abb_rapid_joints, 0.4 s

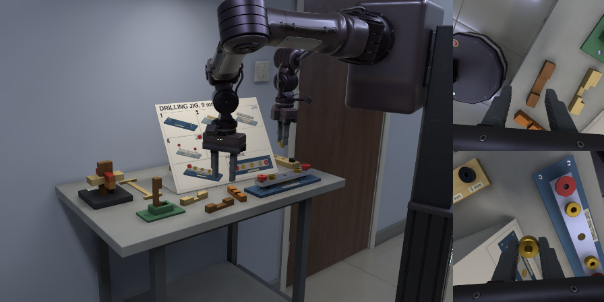R joints 100 30 -115 112 -68 1 117, 409 -102 983, 0 0 -100, -80 60 0, 25. L joints 103 67 -123 118 -68 -5 -124, 385 296 962, 0 0 -100, 99 13 0, 42. Torso joints 834. Base. Camera -234 1188 1322, 55 -80 -26, -82 -57 2
T_ROB_R: MoveAbsJ [100.0,30.0,-114.9,111.7,-68.4,0.7,116.9], vmax, fine, tool0;
T_ROB_R: g_MoveTo 24.8;
T_ROB_L: MoveAbsJ [102.5,66.7,-123.0,117.9,-68.4,-5.3,-123.8], vmax, fine, tool0;
T_ROB_L: g_MoveTo 41.9;
Set_torso [833.7];
Set_base [0.0,0.0,0.0];

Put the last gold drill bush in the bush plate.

T_ROB_R: MoveAbsJ [96.5,16.6,-115.2,112.1,-65.6,-3.1,114.4], vmax, fine, tool0;
T_ROB_R: g_MoveTo 0.2;
T_ROB_L: MoveAbsJ [102.3,66.5,-123.2,117.7,-68.1,-5.5,-123.9], vmax, fine, tool0;
Set_torso [835.8];
Set_base [-0.1,0.0,0.0];
